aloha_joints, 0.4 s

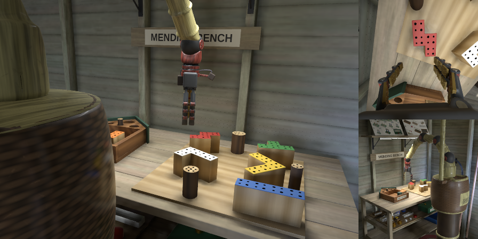R joints 4 42 30 67 1 41 -118, 716 -48 984, 0 1 -100, -92 -39 0, 93. Torso joints 417. Base. Camera -205 -421 1240, 88 39 -26, 41 -91 3
[0.077, 0.729, 0.517, 1.167, 0.019, 0.722, -2.059, 0.70, 0.417, 0.000, 0.000, 0.000]

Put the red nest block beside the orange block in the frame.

[0.166, 0.767, 0.512, 1.137, 0.009, 0.720, -2.139, 0.70, 0.417, 0.000, 0.000, 0.000]
